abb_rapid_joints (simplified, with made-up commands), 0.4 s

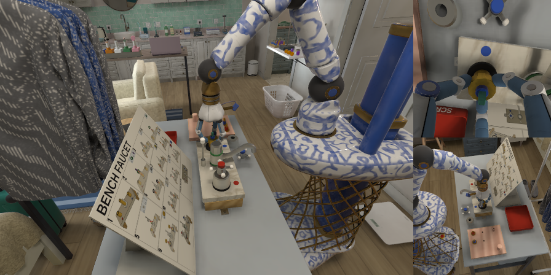R joints -1 23 13 112 -7 46 -59, 471 86 102, 0 0 -100, 23 97 0, 33, tips 0 -25 146, 22 12 146, -21 12 146. Torso joints 519. Base. Camera 446 729 536, 6 -83 -56, -100 -4 -4
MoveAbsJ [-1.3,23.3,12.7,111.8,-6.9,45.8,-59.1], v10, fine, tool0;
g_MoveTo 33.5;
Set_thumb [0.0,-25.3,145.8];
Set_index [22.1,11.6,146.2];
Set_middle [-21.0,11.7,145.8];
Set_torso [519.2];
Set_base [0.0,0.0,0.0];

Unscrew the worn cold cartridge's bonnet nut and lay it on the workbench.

MoveAbsJ [8.1,24.6,24.0,111.5,-13.1,47.0,-103.7], v150, fine, tool0;
g_MoveTo 18.8;
Set_thumb [0.0,-8.9,138.7];
Set_index [0.9,-2.0,134.1];
Set_middle [0.3,1.8,134.8];
Set_base [0.1,-0.1,0.0];
